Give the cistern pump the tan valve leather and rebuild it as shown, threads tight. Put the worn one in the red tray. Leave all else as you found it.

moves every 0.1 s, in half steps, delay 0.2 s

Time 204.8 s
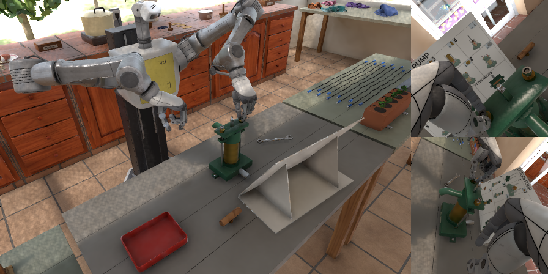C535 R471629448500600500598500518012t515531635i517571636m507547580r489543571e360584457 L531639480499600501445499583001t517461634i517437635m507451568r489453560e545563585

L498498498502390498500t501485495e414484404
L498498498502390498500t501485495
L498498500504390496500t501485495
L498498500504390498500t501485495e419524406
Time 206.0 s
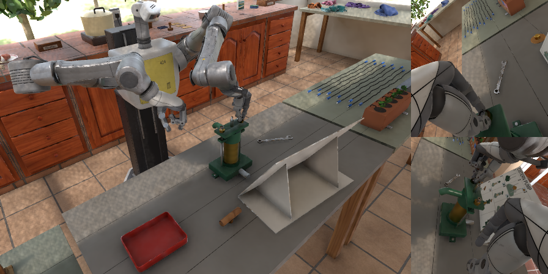C535 R470629448500600500598500518012t515531635i517571636m507547580r489543571e360584457 L530639480499600500439500421000t517460634i517436636m507452568r489453560e509567545

L500498502500498500500t500499499i499502499
Lt500501500i499500500
L500498502500500500500t500501500i499500500
L500496502500520500500t500501500i500499500
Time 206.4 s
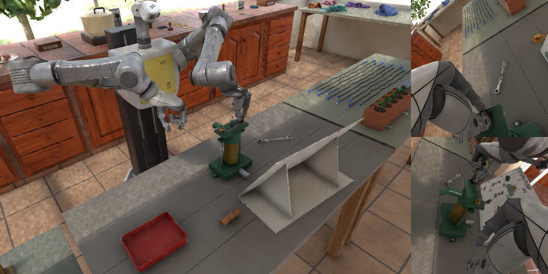C535 R470629448500600500598500518012t515531635i517571636m507547580r489543571e360584457 L530639479500600500440500420002t517461634i517435636m507452568r489453560e509567545

L500496504500562500500t500501500e512466529
L500496504498598500500t500504500i500497499
L498496506498614500500t499506500i499495499m500499503r500502504
L498498506498618500500m500500505r500503507e558458580
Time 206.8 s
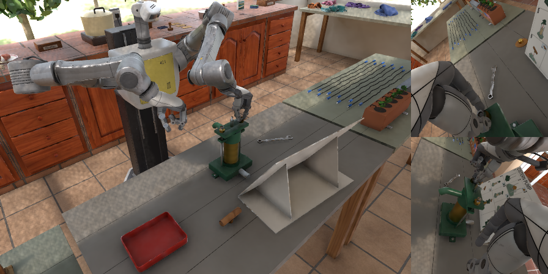C535 R470629448500600501598500518012t515531635i517571636m507547580r489543571e360584457 L530639479500600501420500440004t516462634i517433636m507452568r489453560e510564547

L500498504498618500500i500499500m500503507r500503507
L500498504498618500500m500502507r500501506
L500498504498618502500m500499504r500500504e589508589
L500500504498618502500m499499504r500500503
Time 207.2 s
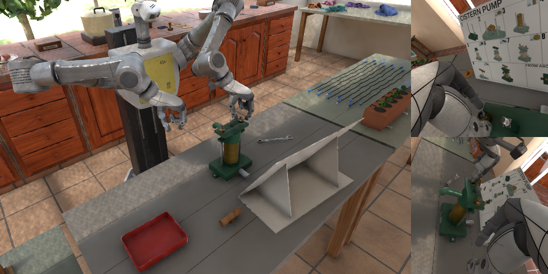C535 R470629448500600501598500518012t515531635i517571636m507547580r489543571e360584457 L530639479501600501402500519011t516468634i516429635m507453574r489457567e521554563

L500498504498618502500e585534584
L500498506498614502500
L502496504498604502500m500500502
L502498504496596504500
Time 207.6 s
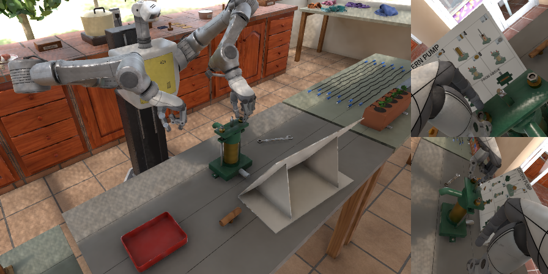C535 R470629448500600500598500518012t515531635i517571636m507547580r489543571e360584457 L530639479501600502448499586011t515468634i517430635m506453579r489457571e538557581

L502498502496592504500e554564518
L500498500498590502500e566606503
L502498502500592502500e567640483
L504500504500602502500e549648458
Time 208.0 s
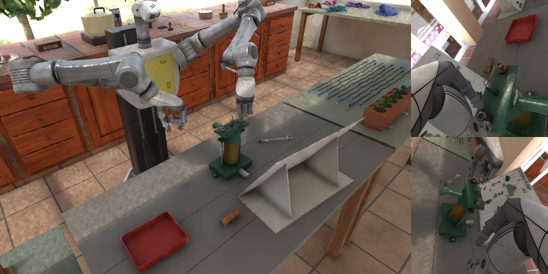C535 R470629448500600500598500518012t515531635i517571636m507547580r489543571e360584457 L530639479501600500514500599010t515468634i517430635m507453580r489457571e549566589

L504500504500612504500
L500498504502618504500
L496498502502618502500
L494498502502618502500e434532375
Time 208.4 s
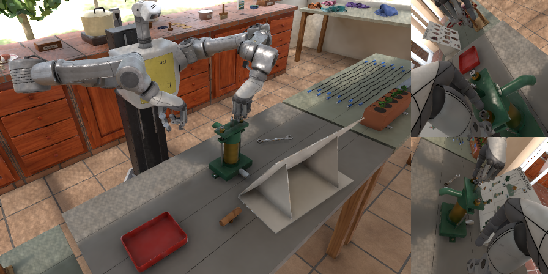C535 R471629448500600500598500518012t515531635i517571636m507547580r489543571e360584457 L531639479501600499577500564010t515468634i517430635m507453580r489457571e559592582

L496500502502608502500e421508382
L496498504502568502500
L496498506504526500500
hold
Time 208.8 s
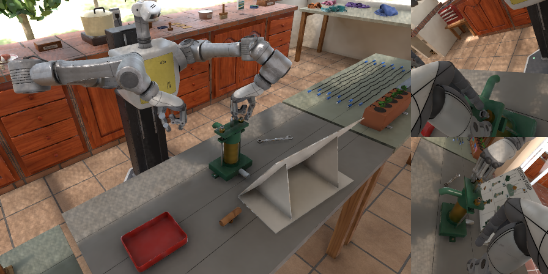C535 R470629448500600500598500518012t515531635i517571636m507547580r489543571e360584457 L530639479499600498600500492010t515468634i517430635m507453580r489457571e549599561

hold
L500500502500500500500
Li500499500
Lt501497500i500503500
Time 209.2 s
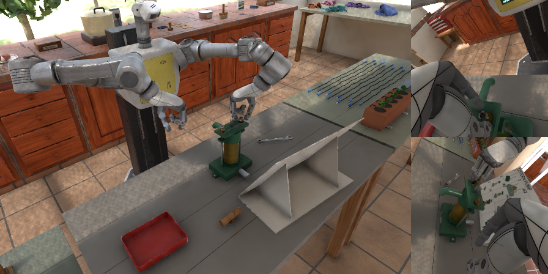C535 R470629448500600500598500518012t515531635i517571636m507547580r489543571e360584457 L530639480500600500599500487010t515468634i517430635m507453580r489457571e546599557

Lt501496500i500504500
Lt501496500
L500498504500502500500t501496500i500505500
Lt500497500i500504500
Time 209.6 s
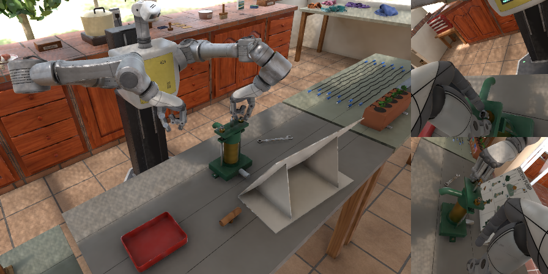C535 R470629448500600501598500518012t515531635i517571636m507547580r489543571e360584457 L530639479500600500599500487006t516465634i517433635m507453580r489457571e545599557

L498498504500500500500t500496500i500505500
L498498504500492500500t500500499i500501500
L500498504500484500500t500495498i501504498m500500499
L500498504500470500500t501491497i502508497m500500496r500500497
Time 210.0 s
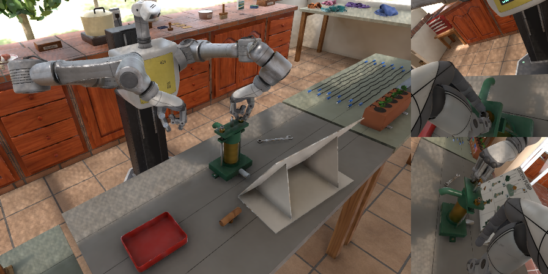C535 R470629448500600501598500518012t515531635i517571636m507547580r489543571e360584457 L530639479500600500599500487002t516463635i517437636m507453580r489457571e545599557

L500498504498456500500t501488497i502510497e529492540
L500498504498434500500t501489497m500500497r500500497
L500496506498408500500t501489497i501509497m500500497r500500497
L500498506498390500500t501489497m500500497r500500497e546462601
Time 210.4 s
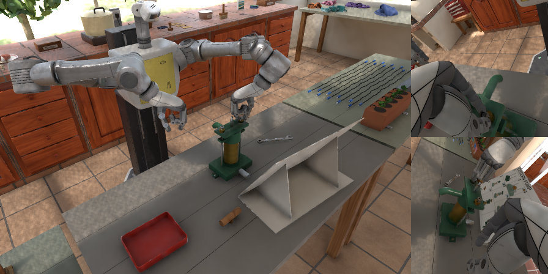C535 R470629448500600501598500518012t515531635i517571636m507547580r489543571e360584457 L530639479500600500599500512001t516462634i518438635m507453577r489457568e549598563

L500498506498384500500t501489497m500500497r500500497
L498496504498390500500t501489497m500500497r500499497
L496498504496398500500e488416555
L496498502496402500500t501490497m500500497r500499497e469404535
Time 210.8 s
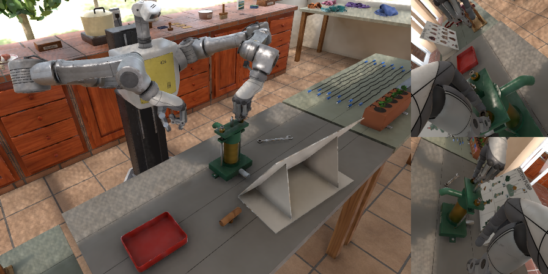C535 R470629448500600501598500518012t515531635i517571636m507547580r489543571e360584457 L531639479501600501563498577001t516462634i518437635m507452573r489456565e558590581

L496498504496404500500
L496498504498406500500t501489496m500500497r500499498
L496498502498402498500
L496498502498394498500t501490497m500499498r500498499e456462451
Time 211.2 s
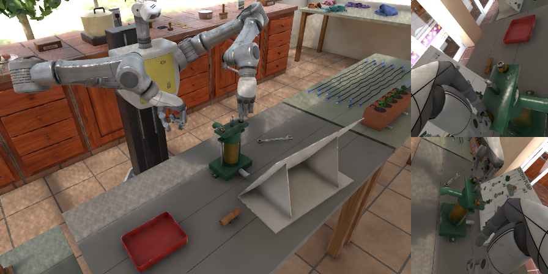C535 R470629448500600501598500518012t515531635i517571636m507547580r489543571e360584457 L531639480500600501499499600001t516462634i518438635m507452570r489455562e553573590

L494498500498386498500
L496498500500384498500e429466415
L498498500502384498500
L498498500502384496500
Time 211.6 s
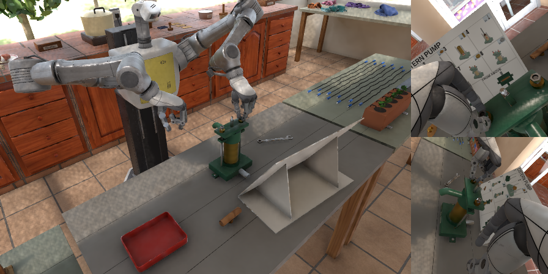C535 R470629448500600500598500518012t515531635i517571636m507547580r489543571e360584457 L531639480499600500430499572001t517462634i518437635m507451568r489453560e545564582

L498498500502384496500e414498398
L498498500502386498500e410504403
L498496500502416498500
L498494500502460498500
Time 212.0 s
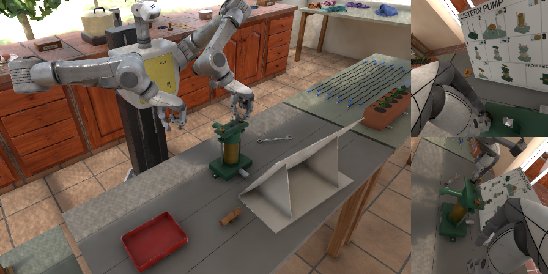C535 R470629448500600500598500518012t515531635i517571636m507547580r489543571e360584457 L531639480499600499400499498001t517462634i518437635m507451568r489453560e529560565

L500494502502490498500e483502483
L500494504
L498494502
hold
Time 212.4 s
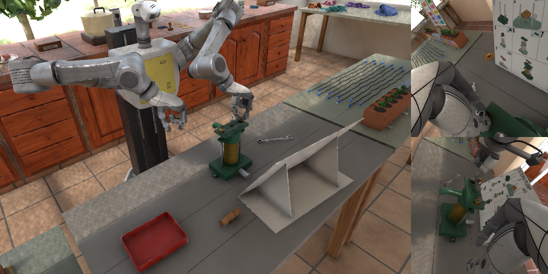C535 R470629448500600500598500518012t515531635i517571636m507547580r489543571e360584457 L530639480500600500404500471001t517461634i517437635m507451568r489453560e521561557

hold
hold
hold
hold
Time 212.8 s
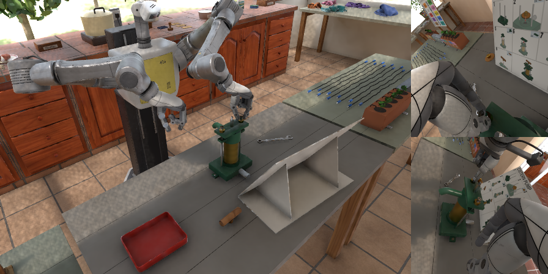C535 R470629448500600501598500518012t515531635i517571636m507547580r489543571e360584457 L530638479500600500404500471001t517461634i518437635m507451568r489453560e520560556

L500498504
L502496506
hold
hold
